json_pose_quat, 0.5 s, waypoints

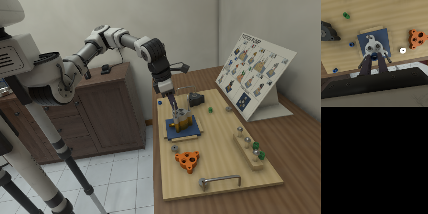R 621 -111 137, 18 -7 -98, -37 -93 0, 18. Base. Camera 377 -665 504, 27 81 -52, 90 -41 -17
{"arm": {"position": [0.621, -0.111, 0.137], "rotation": [0.020, 0.978, -0.185, 0.095], "gripper": 0.018}, "base": [0.000, 0.000, 0.000]}

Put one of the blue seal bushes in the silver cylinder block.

{"arm": {"position": [0.621, -0.112, 0.125], "rotation": [0.021, 0.978, -0.185, 0.096], "gripper": 0.009}}
